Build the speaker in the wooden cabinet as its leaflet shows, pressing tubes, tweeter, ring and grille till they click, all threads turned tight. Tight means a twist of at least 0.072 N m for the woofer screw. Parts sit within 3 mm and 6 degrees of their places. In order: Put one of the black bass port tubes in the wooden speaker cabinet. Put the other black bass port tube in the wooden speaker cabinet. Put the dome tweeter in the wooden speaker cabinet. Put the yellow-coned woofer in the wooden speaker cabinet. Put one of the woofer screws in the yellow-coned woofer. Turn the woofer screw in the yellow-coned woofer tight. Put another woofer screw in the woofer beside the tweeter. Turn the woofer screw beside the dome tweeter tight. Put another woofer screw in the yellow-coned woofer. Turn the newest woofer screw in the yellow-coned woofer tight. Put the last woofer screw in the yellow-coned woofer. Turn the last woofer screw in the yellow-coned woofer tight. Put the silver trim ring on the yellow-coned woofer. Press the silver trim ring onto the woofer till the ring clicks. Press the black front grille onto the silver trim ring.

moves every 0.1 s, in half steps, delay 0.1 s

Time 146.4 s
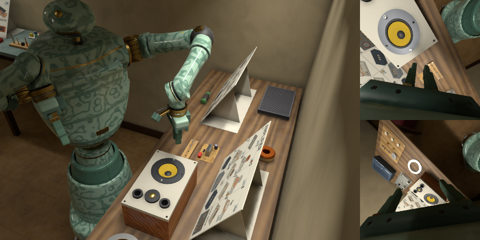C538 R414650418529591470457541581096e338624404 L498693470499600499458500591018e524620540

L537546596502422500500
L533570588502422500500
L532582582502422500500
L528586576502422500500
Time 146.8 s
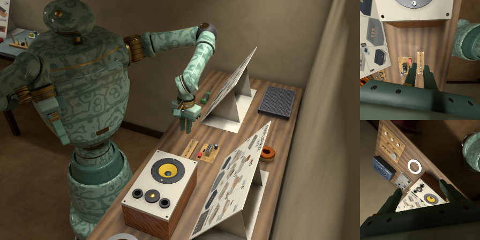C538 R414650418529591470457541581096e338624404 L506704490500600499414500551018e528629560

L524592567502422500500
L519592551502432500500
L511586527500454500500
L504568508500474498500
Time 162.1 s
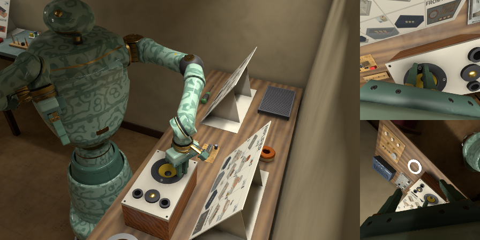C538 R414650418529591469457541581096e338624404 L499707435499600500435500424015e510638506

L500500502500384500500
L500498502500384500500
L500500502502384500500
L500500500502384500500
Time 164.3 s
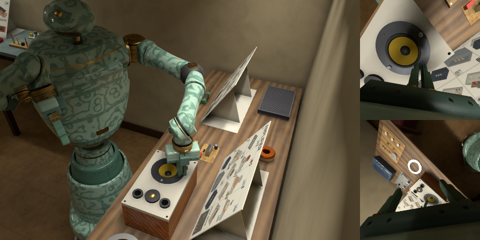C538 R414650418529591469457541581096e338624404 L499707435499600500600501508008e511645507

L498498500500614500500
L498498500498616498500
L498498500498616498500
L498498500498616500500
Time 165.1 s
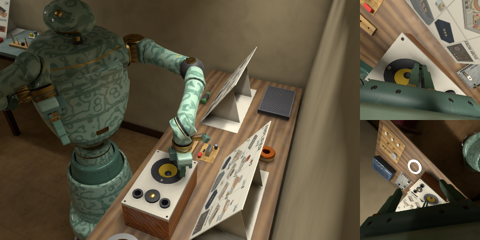C538 R414650418529591469457541581096e338624404 L499707435499600500490500400008e511639506

L498498500500618500500
L498498500498618500500
L498498500498616500500
L498498500498616500500
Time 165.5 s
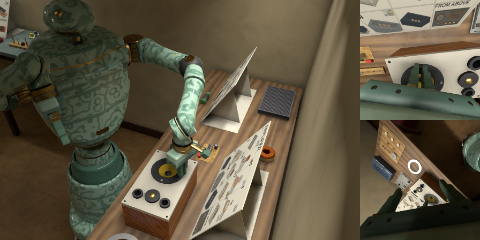C538 R414650418529591469457541581096e338624404 L499707435499600500416499445008e510637506

L498498500498618500500
L498498500498618500500
L498498500498616500500
L498498500498616500500
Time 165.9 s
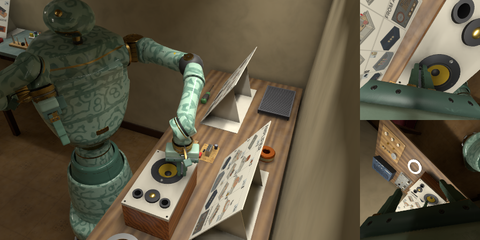C538 R414650418529591469457541581096e338624404 L499707435499600500405499531008e510635506

L498498500498616500500
L498498500498616500500
L498498500498618498500
L498498500498618498500
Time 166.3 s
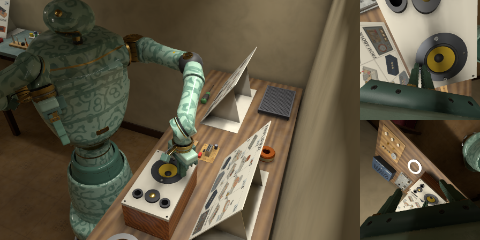C538 R414650418529591469457541581096e338624404 L499707435499600500465499593008e509633505

L498498500498616500500
L498498500500616500500
L498498500498618500500
L498498498498610500500
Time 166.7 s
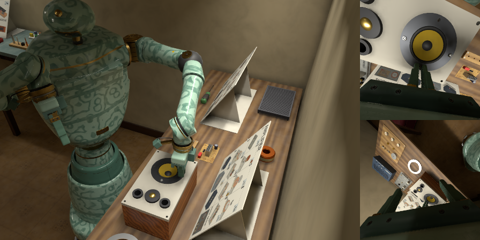C538 R414650418529591469457541581096e338624404 L499707435499600500551500586008e509632505

L498498498500566500500
L498498498500514500510
L498498500500454500507
L500498500500406500500
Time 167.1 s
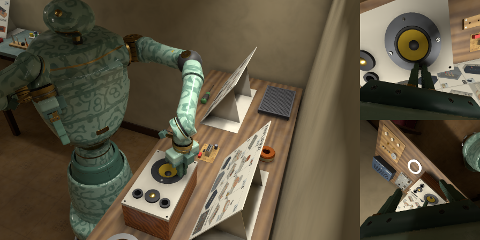C538 R414650418529591469457541581096e338624404 L499707435499600501577500564018e509632505

L502498502500386500500
L500500502500382500500
L500500500500382500500
L500498500500384502500
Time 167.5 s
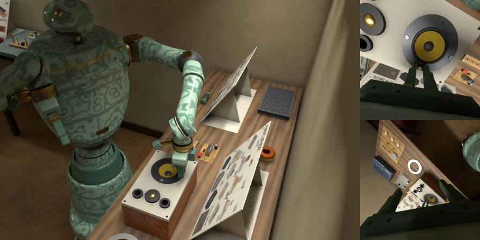C538 R414650418529591469457541581096e338624404 L499707435499600500502500600015e509633505

L500498502500384502500
L500500502502384500500
L500500502502384500500
L498498500500382500500
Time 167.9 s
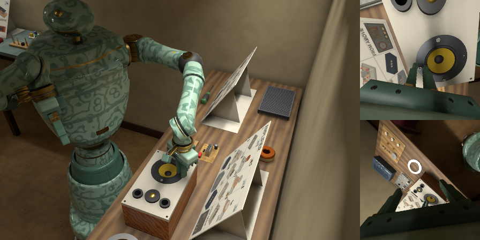C538 R414650418529591469457541581096e338624404 L499707435499600501423499564015e509634505

L500498502500382500500
L500500502500384500500
L500500500500384500500
L500500500500384500500
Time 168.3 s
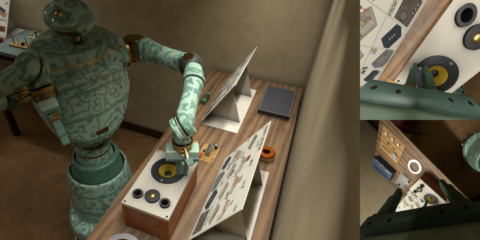C538 R414650418529591469457541581096e338624404 L499707435499600500402499480015e510636506

L500498502500384502500
L500498502502382502500
L500500502502382500500e502516500
L498500500502384500500
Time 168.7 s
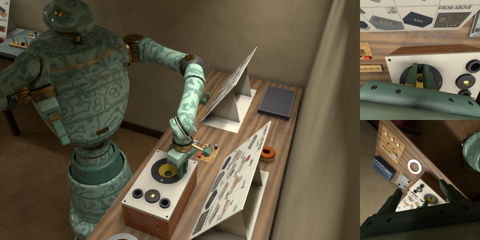C538 R414650418529591469457541581096e338624404 L499707435499600500454500411015e511638506

L498498500500384500500
L500498502500384500500
L500500502502384500500
L500500502502382500500
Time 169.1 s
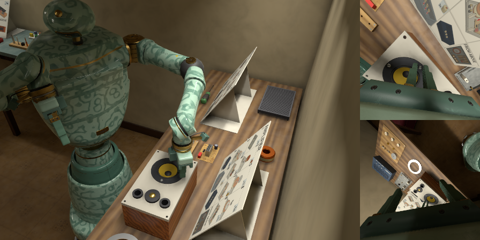C538 R414650418529591469457541581096e338624404 L499707435499600500540500409015e511641507

L500500500500382500500
L500500502500384502500
L500498502500384500500
L500498502502392500500
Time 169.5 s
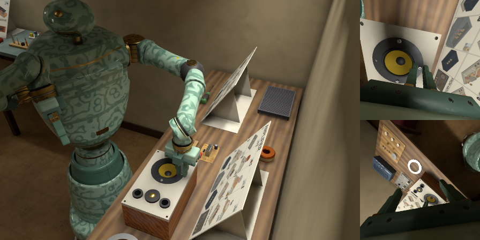C538 R414650418529591469457541581096e338624404 L499707435499600500597501474015e511644507

L498500500500434500500
L498500500500476500500
hold
hold
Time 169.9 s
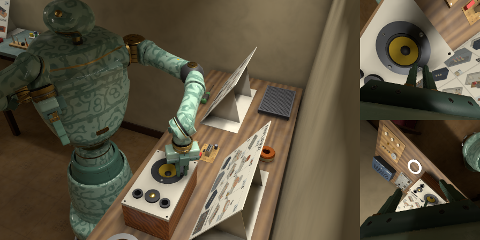C538 R414650418529591469457541581096e338624404 L499707435499600500599501516015e511645507

L500498502500502500485
hold
hold
hold
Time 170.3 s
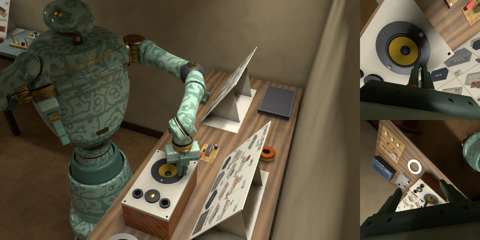C538 R414650418529591469457541581096e338624404 L499707435499600500599501515008e511645507

L500498500500508500500
L500498500500550500500
L500498500498594500500
L500498500498612500500
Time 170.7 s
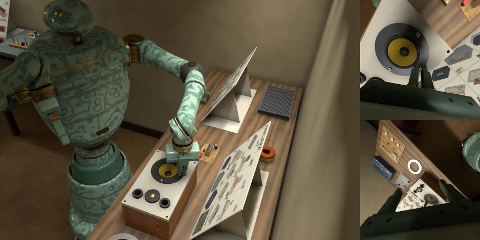C538 R414650418529591469457541581096e338624404 L499707435499600500599501489008e511644507

L498498500498616500500
L498498500498616498500
L498498500498616498500
L498498500500618500500
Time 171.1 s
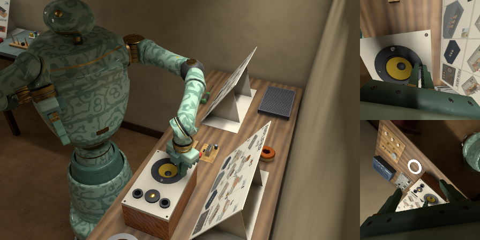C538 R414650418529591469457541581096e338624404 L499707435499600500554500416008e511641507

L498498500500618500500
L498498500498616500500
L498498500498616500500
L498498500498616498500
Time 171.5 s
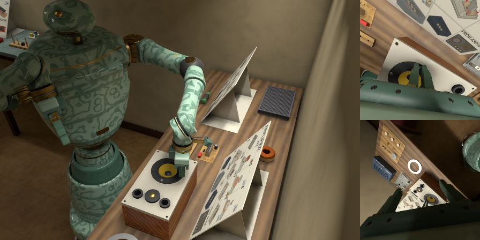C538 R414650418529591469457541581096e338624404 L499707435499600500468500405008e510638506

L498498500498616500500
L498498500498618500500
L498498500498618500500
L498498500498616500500
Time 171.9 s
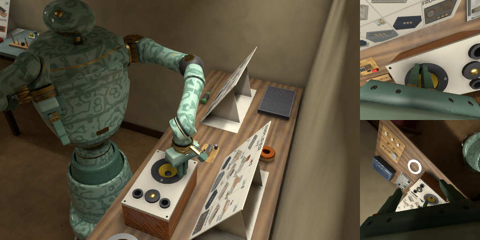C538 R414650418529591469457541581096e338624404 L499707435499600500406499466008e510636506

L498498500498616500500
L498498500498618500500
L498498500498618498500
L498498500498616498500
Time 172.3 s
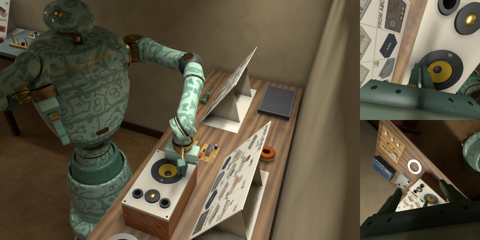C538 R414650418529591469457541581096e338624404 L499707435499600500414499552008e510634506

L498498500498616500500
L500498500500616500500
L500498500498616500500
L500498500498616500500
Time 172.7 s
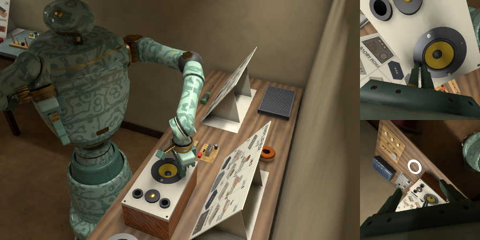C538 R414650418529591469457541581096e338624404 L499707435499600500486499599008e509633505

L500498500498618500500
L500498498498618498500
L498498498498608498500
L498498498498568500500
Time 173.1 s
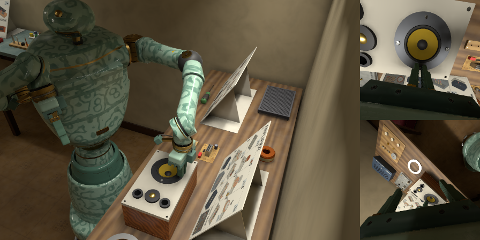C538 R414650419529591469457541581096e338624404 L499707435499600500568500573008e509632505

L498498498500516500510
L500498498500454500507
L500498498500404500500
L500500502500386500500
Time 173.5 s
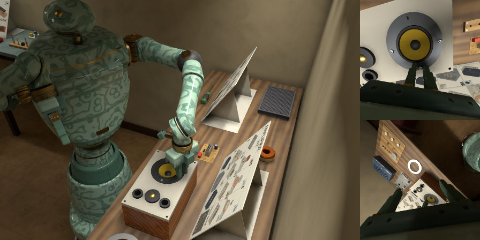C538 R414650418529591469457541581096e338624404 L499707435499600501564500577015e509632505

L500498502500384500500
L500498502500382502500
L500500500500382502500
L500500502500384500500
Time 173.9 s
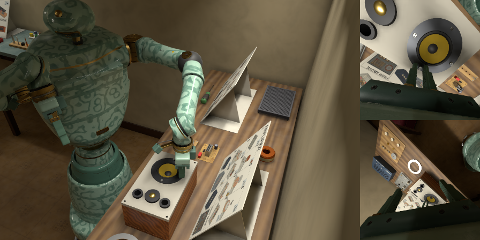C538 R414650418529591469457541581096e338624404 L499707435499600500479500598015e509633505

L500498502500384500500
L498498502500382500500
L500500500500382500500
L500500500500384502500
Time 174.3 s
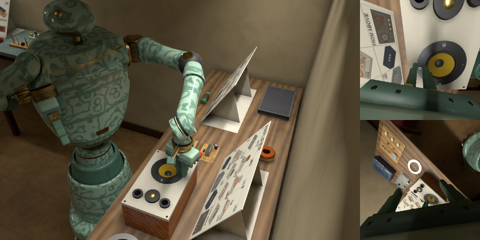C538 R414650418529591469457541581096e338624404 L499707435500600500411500545015e510635506

L500498502502384502500
L500498502502384500500
L498500500500384500500
L498500502500382500500
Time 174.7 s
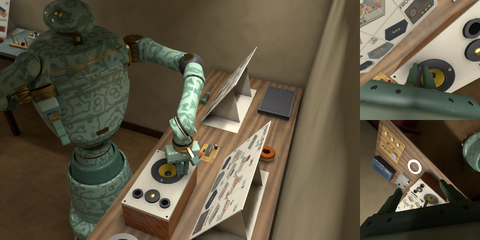C538 R414650418529591469457541581096e338624404 L499707435499600500409499459015e510636506

L500498502502382500500
L500498500502384500500
L498500500500384500500
L500500502500384500500e504520504
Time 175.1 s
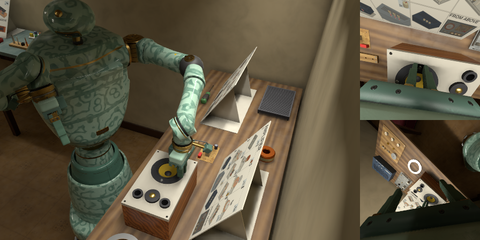C538 R414650418529591469457541581096e338624404 L499707435499600500475500403015e511638506

L500500502500384502500
L500500502500382502500
L500498502502382500500
L500498502502384500500
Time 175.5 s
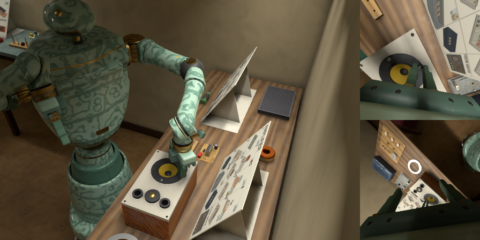C538 R414650418529591469457541581096e338624404 L499707435499600500560500420015e511642507

L500498500502384500500
L500500502500384500500
L500500502500392500500
L500500500500432500500
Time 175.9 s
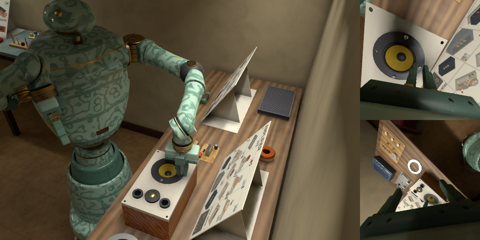C538 R414650418529591469457541581096e338624404 L499707435500600500600500495015e511645507

hold
hold
L500498502
L500498502500500500485
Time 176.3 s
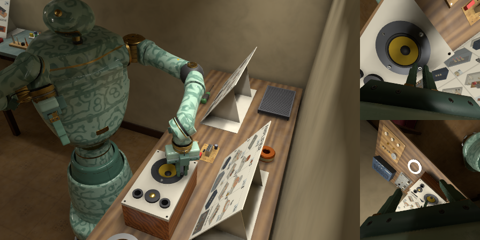C538 R414650418529591469457541581096e338624404 L499707435500600500599500515015e511646507

hold
hold
hold
L500498500500508500500
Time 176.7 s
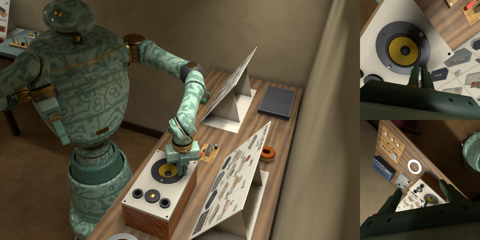C538 R414650418529591469457541581096e338624404 L499707435499600500599501515008e511646507

L500498500500550500500
L500498500498594500500
L500498500498612500500
L498498500500616500500
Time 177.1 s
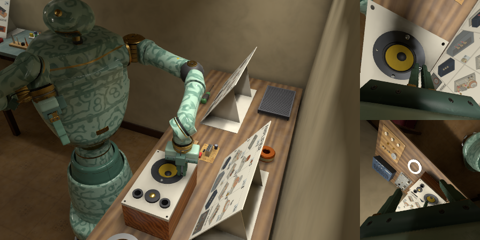C538 R414650418529591469457541581096e338624404 L499707435499600500591501458008e511643507

L498498500500618498500
L498498500498618498500
L498498500498616500500
L498498500498616500500
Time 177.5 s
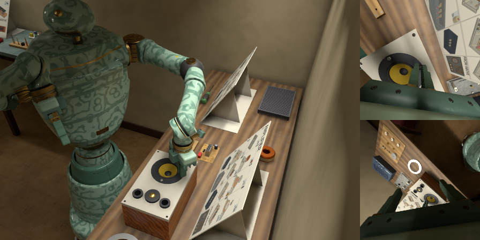C538 R414650418529591469457541581096e338624404 L499707435499600500523500403008e511640507

L498498500498616500500
L498498500498618500500
L498498500498618498500
L498498500498616498500
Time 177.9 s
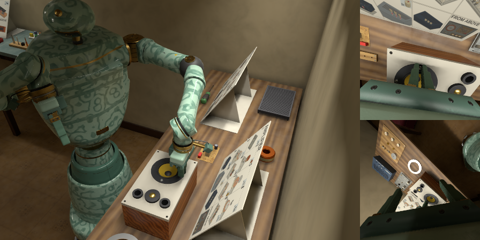C538 R414650418529591469457541581096e338624404 L499707435499600500439500421008e510638506

L498498500498616500500
L498498502500616500500
L498498502500616500500
L498498500498616500500
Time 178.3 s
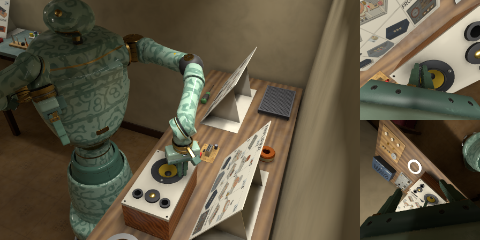C538 R414650418529591469457541581096e338624404 L499707435499600500400499498008e510636506

L498498500498618500500
L498498500498618500500
L498498500498616500500
L500498500498616500500
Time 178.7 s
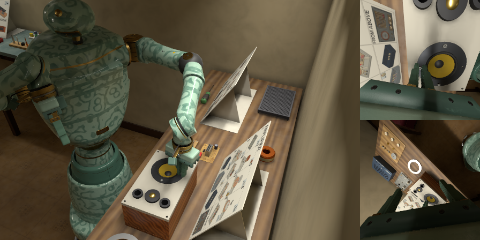C538 R414650418529591469457541581096e338624404 L499707435499600500436499577008e509634506

L500498500498618498500
L500498500498618498500
L500498500498616500500
L500498500498616500500
